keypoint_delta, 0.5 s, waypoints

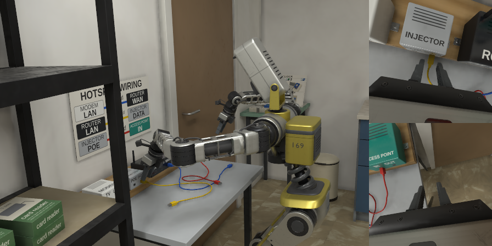R 165 526 1991, -39 89 23, 50 0 87, 31. L -198 597 1545, -40 89 22, 49 0 87, 31. Base. Camera 1476, -1 23 97, 100 5 0

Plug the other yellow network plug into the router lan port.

R500500500500500500500500499 L538478482486504477512504467 B500500500
